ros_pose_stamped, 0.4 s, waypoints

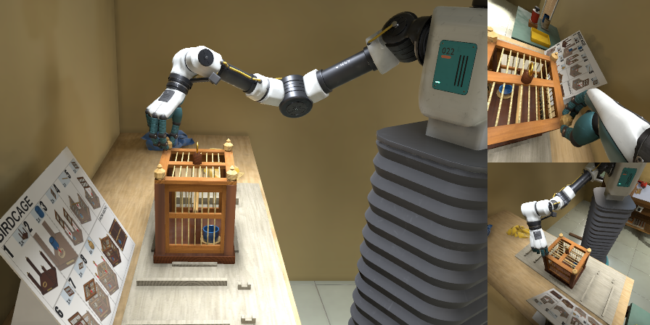R 530 -479 243, -1 0 -100, 92 40 -1, 16, tips 14 32 124, 24 63 125, 6 63 124, -10 40 62, -21 40 56. Base. Camera 1029 574 621, -54 -77 -34, -83 56 5
pose: {position: {x: 0.5300, y: -0.4794, z: 0.2432}, orientation: {x: -0.548, y: -0.837, z: 0.003, w: 0.002}}
gripper: {position: 0.0159}
thumb: {thumb_x: 0.0145, thumb_y: 0.0320, thumb_z: 0.1235}
index: {index_x: 0.0240, index_y: 0.0632, index_z: 0.1251}
middle: {middle_x: 0.0055, middle_y: 0.0626, middle_z: 0.1243}
ring: {ring_x: -0.0096, ring_y: 0.0401, ring_z: 0.0623}
little: {little_x: -0.0208, little_y: 0.0397, little_z: 0.0558}
base: {forward: 0.0000, left: 0.0000, turn_left: 0.000}

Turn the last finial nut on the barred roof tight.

pose: {position: {x: 0.5303, y: -0.4785, z: 0.2435}, orientation: {x: -0.832, y: -0.555, z: 0.000, w: 0.001}}
gripper: {position: 0.0007}
thumb: {thumb_x: 0.0174, thumb_y: 0.0524, thumb_z: 0.1163}
index: {index_x: 0.0219, index_y: 0.0512, index_z: 0.1213}
middle: {middle_x: 0.0060, middle_y: 0.0539, middle_z: 0.1212}
ring: {ring_x: -0.0095, ring_y: 0.0405, ring_z: 0.0579}
little: {little_x: -0.0208, little_y: 0.0399, little_z: 0.0531}
base: {forward: -0.0001, left: 0.0000, turn_left: 0.000}
